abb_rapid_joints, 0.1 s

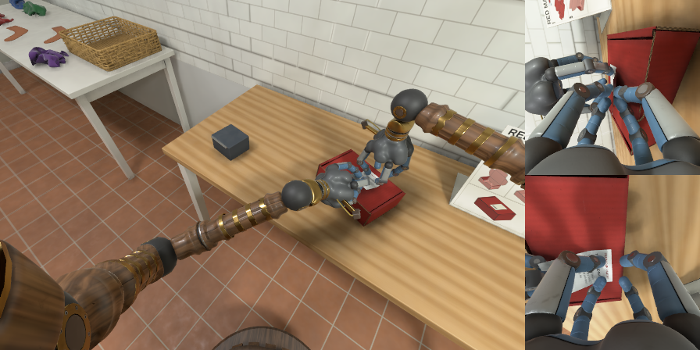R joints 49 79 -90 98 72 -92 143, 728 -294 98, 8 -10 -99, -9 -99 9, 43, tips 0 -31 179, 32 0 179, 0 32 179, -31 0 179. L joints 33 33 -85 113 14 -45 66, 667 -216 110, 60 -72 -35, -70 -27 -66, 13, tips 0 16 178, 17 0 178, 0 -17 179, -14 3 177. Torso joints 265. Base. Camera 112 12 726, 64 11 -76, 17 -99 0
T_ROB_R: MoveAbsJ [49.5,79.0,-89.9,98.1,71.7,-92.4,142.9], vmax, fine, tool0;
T_ROB_R: g_MoveTo 43.2;
T_ROB_R: Set_thumb [0.0,-31.0,178.7];
T_ROB_R: Set_index [31.9,-0.1,179.1];
T_ROB_R: Set_middle [0.1,31.8,179.1];
T_ROB_R: Set_ring [-31.0,0.3,178.9];
T_ROB_L: MoveAbsJ [32.6,33.2,-84.8,112.6,14.3,-44.8,66.4], vmax, fine, tool0;
T_ROB_L: g_MoveTo 13.0;
T_ROB_L: Set_thumb [0.0,15.8,177.9];
T_ROB_L: Set_index [17.2,0.1,178.2];
T_ROB_L: Set_middle [0.3,-16.8,178.8];
T_ROB_L: Set_ring [-13.9,2.9,176.7];
Set_torso [265.0];
Set_base [0.0,0.0,0.0];

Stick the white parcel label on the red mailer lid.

T_ROB_R: MoveAbsJ [49.4,78.7,-90.7,98.1,70.8,-92.1,143.2], vmax, fine, tool0;
T_ROB_R: g_MoveTo 47.3;
T_ROB_R: Set_thumb [0.0,-34.5,180.4];
T_ROB_R: Set_index [32.2,0.0,179.3];
T_ROB_R: Set_middle [0.1,32.2,179.2];
T_ROB_R: Set_ring [-34.0,-2.7,179.9];
T_ROB_L: MoveAbsJ [32.5,33.1,-84.7,113.0,14.2,-45.4,66.5], vmax, fine, tool0;
T_ROB_L: g_MoveTo 30.5;
T_ROB_L: Set_thumb [0.0,27.8,177.9];
T_ROB_L: Set_index [23.0,0.1,179.1];
T_ROB_L: Set_middle [0.3,-23.1,179.7];
T_ROB_L: Set_ring [-25.9,-1.0,178.7];
